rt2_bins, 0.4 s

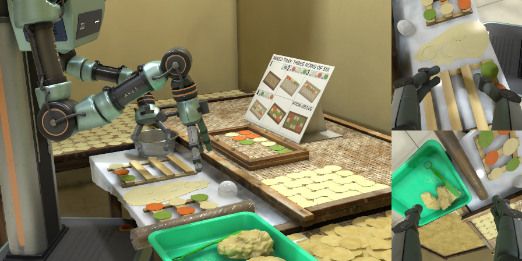R 452 -259 229, 20 0 -98, 0 100 0, 126, tips 0 -75 146, 12 74 147, -12 74 147. L 243 188 108, 19 -46 -87, -97 -20 -11, 62, tips 0 40 145, 12 -39 147, -12 -39 147. Base. Camera 599 -1537 653, -12 96 -27, 99 11 -5

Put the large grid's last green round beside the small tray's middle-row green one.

0 128 128 128 128 128 128 0 128 128 128 128 128 128 128 128 128 75 97 103 129 127 97 129 128 128 128 128 128 128 128 128 128 128 128 128
